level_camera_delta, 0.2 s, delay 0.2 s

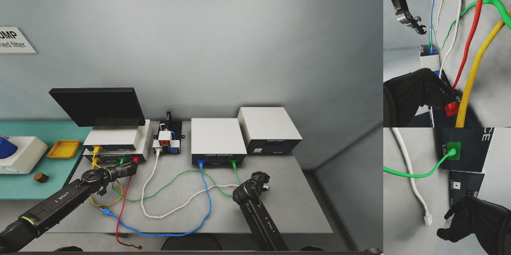R 335 684 239, 76 64 -12, 15 0 99, 14, tips 13 21 105, 13 58 106, 5 36 62, -8 34 56, -18 33 50. L -291 692 338, -1 65 76, -100 0 -1, 0, tips 16 -31 105, 14 -44 106, 5 -38 53, -9 -36 47, -18 -36 42. Base. Head 0 50. Camera 1590, 0 76 65, 100 0 0

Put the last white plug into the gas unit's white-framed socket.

R509537508500500500501t500500500i500501500m500500500r500500500l500500500 L500501498501499500500t500472487i505528485m500501501r500500500l500500500 B500500500
